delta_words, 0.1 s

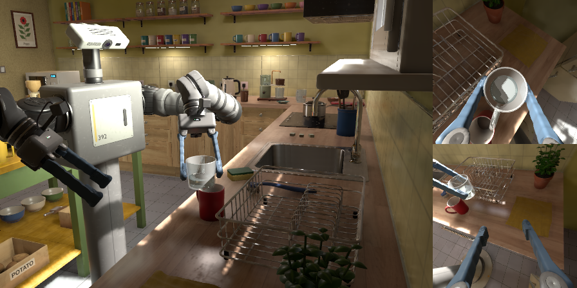R -252 272 700, 73 68 8, 10 0 -99, 83. L -43 302 877, 10 83 -56, -98 0 -18, 77. Camera 492, 0 25 97, 100 1 0

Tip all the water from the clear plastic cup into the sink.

R right 0 tipaway 0 L right 30 up 20 away 55 ccw 8 close 3
